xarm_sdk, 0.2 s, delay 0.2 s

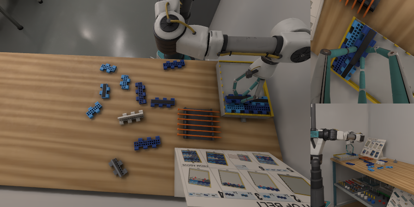R 646 -211 67, 22 -18 -96, -75 59 -29, 25, tips 0 -24 199, 14 9 200, -13 8 199. Base. Camera 610 -684 682, -27 20 -94, 60 80 0
arm.set_servo_cartesian([646.3, -211.2, 66.8, -163.3, -0.4, -128.5])
arm.set_gripper_position(121)
arm.move_thumb(0.0, -24.4, 199.0)
arm.move_index(14.1, 8.6, 199.5)
arm.move_middle(-13.3, 8.0, 199.3)
base.move(0.0, 0.0, 0.0)

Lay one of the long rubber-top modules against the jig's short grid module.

arm.set_servo_cartesian([649.4, -209.4, 59.5, -163.1, -0.4, -128.4])
arm.set_gripper_position(46)
arm.move_thumb(0.0, -20.2, 197.9)
arm.move_index(7.6, 5.6, 197.5)
arm.move_middle(-6.3, 4.1, 197.3)
base.move(-0.1, 0.0, 0.0)
